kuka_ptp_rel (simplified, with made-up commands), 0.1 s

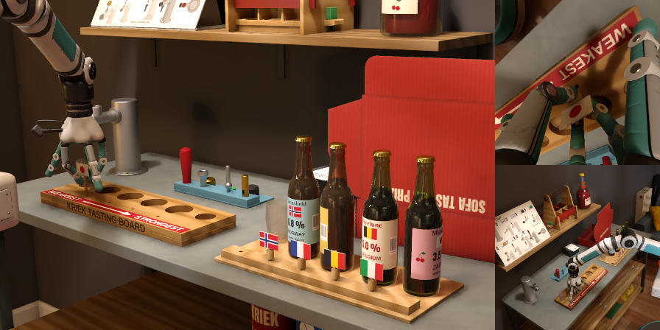R joints -24 58 65 0 57 34, 683 283 75, 0 0 -100, 98 -18 0, 9, tips 0 -12 146, 98 -32 141, 7 10 146, -7 10 146, -99 -32 141. Torso joints 712. Camera -522 -933 510, 82 52 -24, 53 -85 -2

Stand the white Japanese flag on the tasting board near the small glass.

PTP_REL {A1 0.10, A2 0.38, A3 -0.22, A4 0.00, A5 -0.16, A6 -0.10}
GRIP(0.0)
